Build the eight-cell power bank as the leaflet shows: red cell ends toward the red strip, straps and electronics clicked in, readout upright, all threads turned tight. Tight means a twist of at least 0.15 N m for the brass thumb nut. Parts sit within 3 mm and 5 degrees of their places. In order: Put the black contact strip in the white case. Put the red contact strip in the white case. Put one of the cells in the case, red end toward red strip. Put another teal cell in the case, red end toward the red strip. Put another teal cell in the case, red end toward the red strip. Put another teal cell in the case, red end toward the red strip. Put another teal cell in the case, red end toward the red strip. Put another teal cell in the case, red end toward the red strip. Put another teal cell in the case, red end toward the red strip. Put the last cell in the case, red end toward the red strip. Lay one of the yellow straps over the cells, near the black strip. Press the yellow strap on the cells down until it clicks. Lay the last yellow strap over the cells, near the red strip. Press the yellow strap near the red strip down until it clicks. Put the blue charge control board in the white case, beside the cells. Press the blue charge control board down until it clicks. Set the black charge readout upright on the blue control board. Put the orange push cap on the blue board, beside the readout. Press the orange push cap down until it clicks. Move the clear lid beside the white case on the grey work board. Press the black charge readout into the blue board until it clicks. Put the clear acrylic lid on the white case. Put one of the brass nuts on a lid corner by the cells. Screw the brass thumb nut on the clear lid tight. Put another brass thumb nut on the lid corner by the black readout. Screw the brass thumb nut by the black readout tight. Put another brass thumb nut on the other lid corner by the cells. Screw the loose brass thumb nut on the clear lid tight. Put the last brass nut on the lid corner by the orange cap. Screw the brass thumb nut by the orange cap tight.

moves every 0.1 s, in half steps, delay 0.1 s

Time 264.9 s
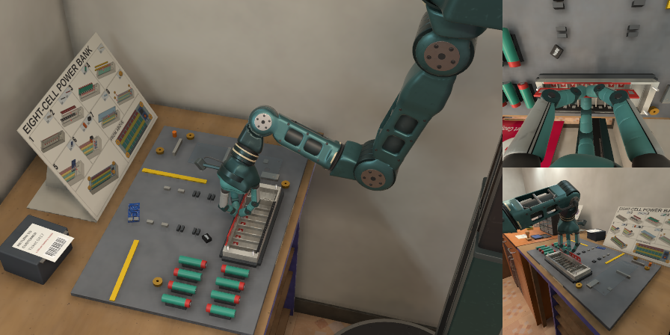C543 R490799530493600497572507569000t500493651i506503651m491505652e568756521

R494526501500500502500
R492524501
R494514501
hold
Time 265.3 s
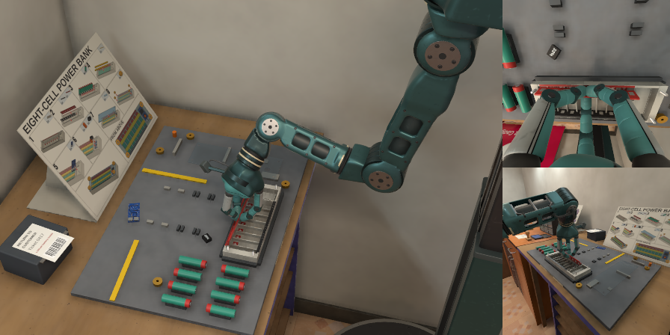C543 R490804530489599496572510569000t500493651i506503651m491505652e570757521

hold
hold
Ri486492491
R498500500t500503497i493496494m511494493
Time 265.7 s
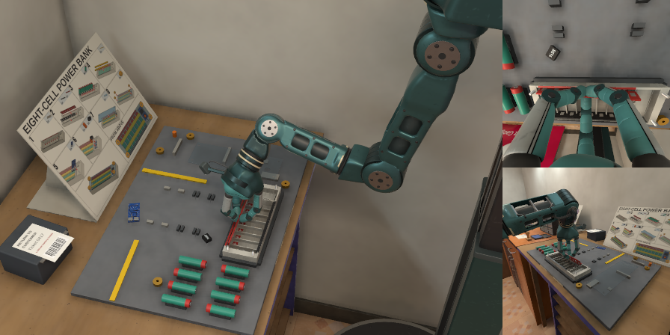C543 R490804530489599497572510569000t500493651i506503651m491505652e570757521

Rt500491500i506503499m498501498
Rt500483502i515508501m489506500
Rt500482502i516509502m487507500
Rt500488502i514508502m488507501
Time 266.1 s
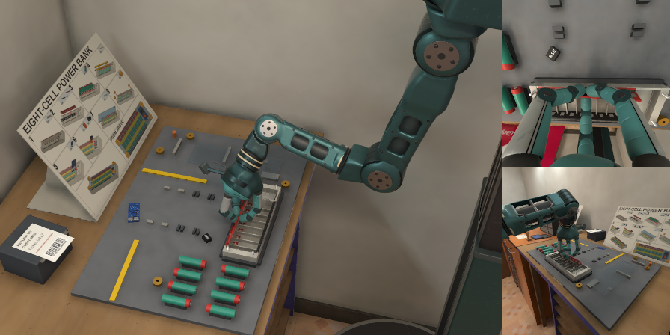C543 R490804530489599496572510569010t500485651i510506650m488507651e570757521

Rt500496501m494503501
Ri506503501
R498498500t500501500i501501501m501500500
R494478499500500498500i499499500
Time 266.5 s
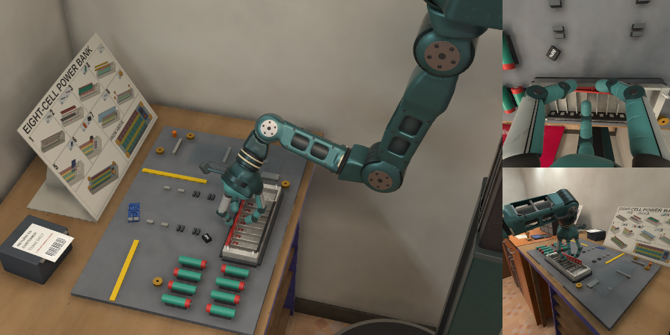C543 R490804530489599496572510569036t500474653i523513652m477513653e570757521

R489460496501500494500
R473464491504500487500
R462478487507500481500
R467490488
